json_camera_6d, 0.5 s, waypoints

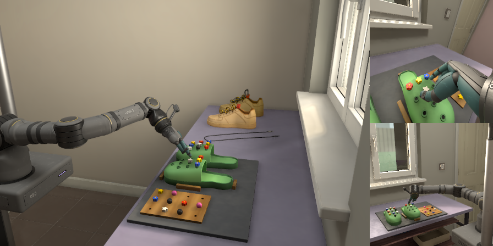R 11 103 1173, 59 71 37, 20 32 -93, 23, tips 13 16 104, 11 65 106, 6 37 62. Base. Camera 617, -1 -94 -33
{"arm": {"position": [0.011, 0.103, 1.173], "rotation": [0.781, -0.623, -0.045, 0.200, 0.318, -0.927], "gripper": 0.023, "thumb": [0.013, 0.016, 0.104], "index": [0.011, 0.065, 0.106], "middle": [0.006, 0.037, 0.062]}, "base": [0.000, 0.000, 0.000]}

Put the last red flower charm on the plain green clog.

{"arm": {"position": [-0.006, 0.191, 1.051], "rotation": [0.546, -0.754, 0.366, 0.734, 0.220, -0.642], "gripper": 0.022, "thumb": [0.013, 0.016, 0.104], "index": [0.013, 0.063, 0.105], "middle": [0.006, 0.037, 0.062]}, "base": [0.000, 0.000, 0.000]}
